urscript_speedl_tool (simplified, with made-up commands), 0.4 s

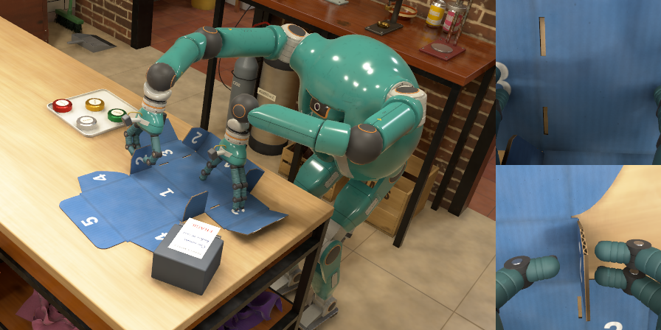R -156 872 1313, -15 98 -14, -68 0 74, 27, tips 0 -23 130, 12 21 131, -12 20 130. L 66 897 1253, -12 98 -14, -66 3 75, 126, tips 0 76 145, 12 -74 146, -12 -71 148. Base. Camera 1716, 8 54 84, 99 -15 0

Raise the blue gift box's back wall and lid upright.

right: speedl(in_tool([0.001, 0.000, 0.000, -0.01, 0.00, 0.00]), a=5)
right: rq_move(227)
right: set_thumb([0.000, 0.012, -0.001])
right: set_index([0.000, -0.015, 0.000])
right: set_middle([0.000, -0.014, 0.000])
left: speedl(in_tool([-0.002, 0.001, 0.003, 0.01, -0.01, 0.00]), a=5)
left: rq_move(19)
left: set_thumb([0.000, -0.002, 0.000])
left: set_index([0.000, 0.000, 0.000])
left: set_middle([0.000, -0.004, 0.000])
set_base([0.000, 0.000, 0.000])
